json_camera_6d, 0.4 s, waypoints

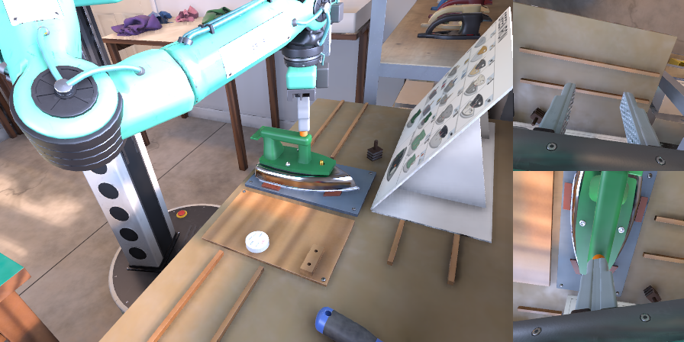R 92 -91 651, 10 81 58, 17 -59 79, 0. L 158 -282 819, 10 80 59, 48 -56 68, 50. Base. Camera 1254, -11 -81 -58
{"right": {"position": [0.092, -0.091, 0.651], "rotation": [-0.980, -0.015, 0.197, 0.168, -0.590, 0.790], "gripper": 0.000}, "left": {"position": [0.158, -0.282, 0.819], "rotation": [-0.872, -0.213, 0.440, 0.478, -0.558, 0.679], "gripper": 0.050}, "base": [0.000, 0.000, 0.000]}

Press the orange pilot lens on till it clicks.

{"right": {"position": [0.093, -0.080, 0.660], "rotation": [-0.979, -0.018, 0.203, 0.175, -0.587, 0.791], "gripper": 0.000}, "left": {"position": [0.158, -0.282, 0.818], "rotation": [-0.874, -0.212, 0.436, 0.475, -0.558, 0.680], "gripper": 0.050}, "base": [0.000, 0.000, 0.000]}
